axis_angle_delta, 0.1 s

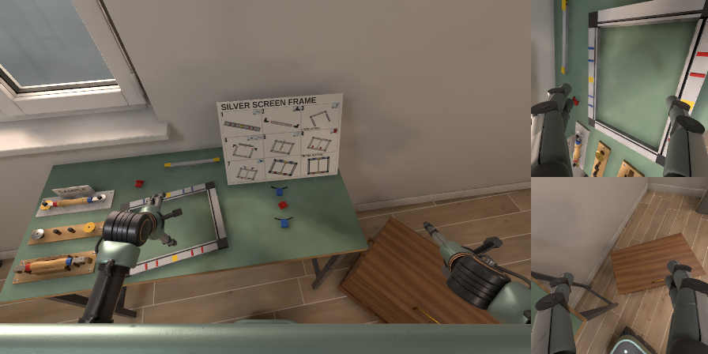R 330 -486 155, 50 -46 -73, -77 -63 -13, 126, tips 0 -75 146, 12 74 147, -12 74 147. L 434 298 104, 49 6 -87, -82 -31 -48, 126, tips 0 76 145, 12 -74 147, -12 -74 146. Base. Head 0 56. Camera 111 -2 802, 56 0 -83, 0 -100 0

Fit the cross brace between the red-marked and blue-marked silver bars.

right position: 0.6 0.0 -0.2; rotation: -0.09 0.93 -0.34 0.3; thumb: 0.0 0.0 0.0; index: 0.0 0.0 0.0; middle: 0.0 0.0 0.0
left position: 0.6 0.0 -0.3; rotation: -0.15 0.99 0.01 0.4; thumb: 0.0 -0.1 0.0; index: 0.0 0.0 -0.1; middle: 0.0 0.0 0.0
base: 5.2 0.5 2.4
